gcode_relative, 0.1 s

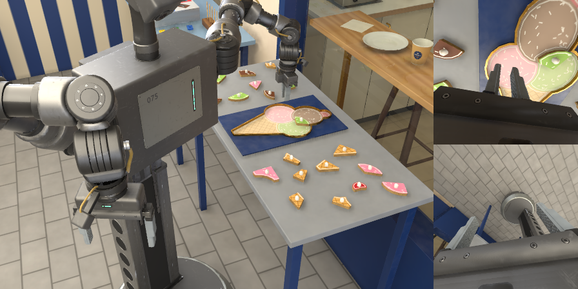R 410 -380 1285, 0 0 -100, -77 -64 0, 110. L -1 712 927, 0 0 -100, 86 -51 0, 20. Base. Camera 957 -664 1945, -56 56 -61, 72 69 -3

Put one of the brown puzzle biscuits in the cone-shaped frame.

T2 G91 G1 X-21.5 Y6.1 Z-0.5 A0.0 B-0.1 C3.1 S19.6
